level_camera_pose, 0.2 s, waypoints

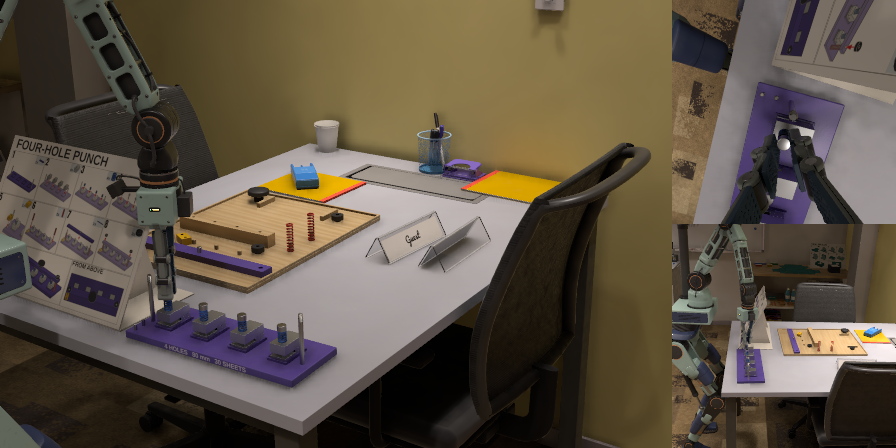R -303 671 1560, -1 100 -1, 4 2 100, 14. Base. Camera 762, -1 34 94, 100 2 0
R424668640499600499504502600014 B500500500

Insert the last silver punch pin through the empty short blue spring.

R424669640499600499504501600008
